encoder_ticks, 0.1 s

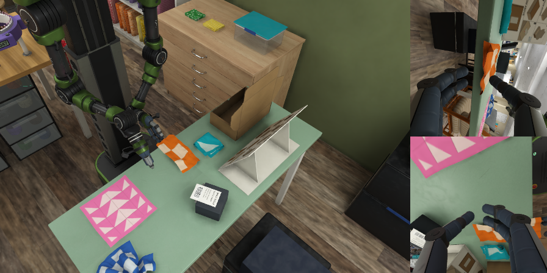R joints -11 -11 111 -16 -51 -146, 499 -152 105, 21 13 -97, -95 26 -17, 13, tips 0 -16 145, 12 15 146, -12 14 146. L joints -84 -7 49 -108 -101 -43, 336 27 1, 94 0 -34, 34 0 94, 36, tips 0 27 145, 12 -26 146, -12 -26 147. Torso joints 723. Base. Camera 1192 -524 1204, -45 46 -77, 70 71 2
1923,1923,3307,1863,1467,386,13,0,-16,145,12,15,146,-12,14,146,1093,1972,2605,818,899,1559,36,0,27,145,12,-26,146,-12,-26,147,723,0,0,2048

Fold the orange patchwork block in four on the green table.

1922,1923,3307,1863,1467,386,13,0,-16,145,12,15,146,-12,14,146,1102,1972,2606,811,906,1559,36,0,27,145,12,-26,146,-12,-25,147,723,0,0,2048
